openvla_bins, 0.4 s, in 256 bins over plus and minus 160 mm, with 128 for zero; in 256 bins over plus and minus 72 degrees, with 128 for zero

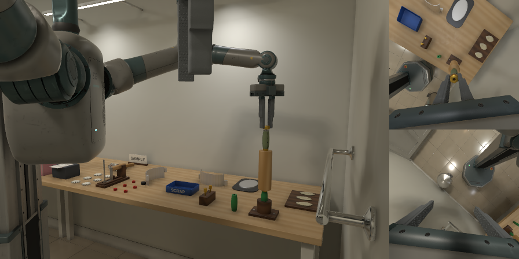R -4 -79 368, 0 99 11, -14 -11 98, 128. L 291 -17 1144, 0 99 11, 97 -3 23, 23. Base. Camera 491, 0 -99 -11

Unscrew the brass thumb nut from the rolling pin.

128 128 128 128 128 128 255 128 128 128 129 103 125 68 128 128 128
